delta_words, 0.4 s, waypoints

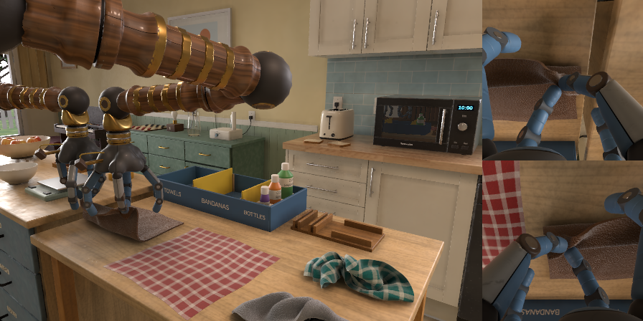R -315 339 893, 0 100 0, -13 0 99, 1, tips 0 -4 174, 82 0 179, 0 16 177, -82 0 179. L -480 340 1013, 0 100 0, -99 0 -13, 2, tips 0 6 176, 83 1 179, 1 -16 177, -82 0 179. Base. Camera 437, 0 23 97, 100 0 0

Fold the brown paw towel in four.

R right 20 up 3 away 26 tipaway 0 close 1t500511492i500499500m499487494r500500500 L right 19 up 4 away 26 tipaway 0 close 2t500487491i500500500m499512494r501500500 B500500500
